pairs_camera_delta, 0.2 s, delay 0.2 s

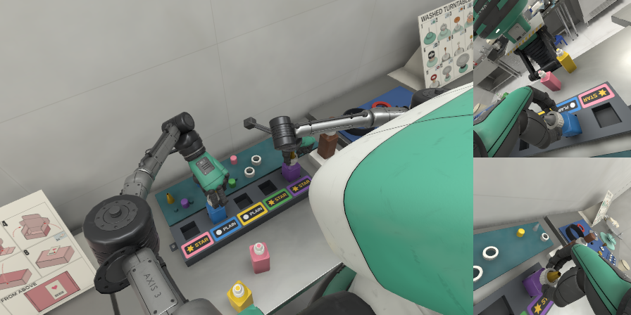R 166 -1 850, 9 66 75, 55 -66 51, 27, tips 15 25 124, 24 67 125, 6 67 125, -10 43 56, -22 42 51. L -66 113 777, 10 66 75, -66 -52 54, 27, tips 14 -25 124, 24 -66 125, 6 -68 125, -10 -43 56, -22 -42 51. Base. Camera 776, -10 -66 -74

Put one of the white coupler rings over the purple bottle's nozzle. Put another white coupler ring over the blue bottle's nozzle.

R: position x=+0 y=+1 z=+1 rotation rx=-0.7 ry=-1.3 rz=-2.1 grip=-1 thumb thumb_x=+0 thumb_y=-1 thumb_z=+0 index index_x=+0 index_y=+1 index_z=+0 middle middle_x=+0 middle_y=+1 middle_z=+0 ring ring_x=+0 ring_y=+0 ring_z=+0 little little_x=+0 little_y=+0 little_z=+0 | L: position x=+0 y=+1 z=+1 rotation rx=-0.4 ry=-1.8 rz=-1.8 grip=-1 thumb thumb_x=+0 thumb_y=+1 thumb_z=+0 index index_x=+0 index_y=-1 index_z=+0 middle middle_x=+0 middle_y=-1 middle_z=+0 ring ring_x=+0 ring_y=+0 ring_z=+0 little little_x=+1 little_y=+1 little_z=+1 | base forward=+0 left=+0 turn_left=+0.0
